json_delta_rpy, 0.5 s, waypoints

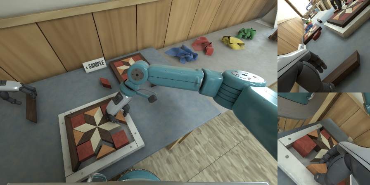R 364 79 54, 0 0 -100, -51 86 0, 25, tips 15 25 124, 21 63 125, 3 66 125. L 455 526 54, 0 0 -100, -49 87 0, 43, tips 15 -18 124, 21 -76 125, 4 -76 125. Base. Camera 142 0 517, 61 0 -80, 0 -100 0

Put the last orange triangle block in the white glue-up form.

{"right": {"position": {"x": 0.1, "y": 0.0, "z": -2.7}, "rotation": {"roll": 0.0, "pitch": -0.1, "yaw": 0.0}, "grip": 0.11, "thumb": {"thumb_x": 0.0, "thumb_y": 3.0, "thumb_z": 0.0}, "index": {"index_x": 0.0, "index_y": -2.0, "index_z": 0.0}, "middle": {"middle_x": 0.0, "middle_y": -1.1, "middle_z": 0.0}}, "left": {"position": {"x": -1.1, "y": -0.1, "z": -12.8}, "rotation": {"roll": -0.1, "pitch": 0.1, "yaw": 0.1}, "grip": 0.37, "thumb": {"thumb_x": 0.0, "thumb_y": -5.0, "thumb_z": 0.0}, "index": {"index_x": 0.0, "index_y": 4.0, "index_z": 0.0}, "middle": {"middle_x": 0.0, "middle_y": 5.0, "middle_z": 0.0}}}
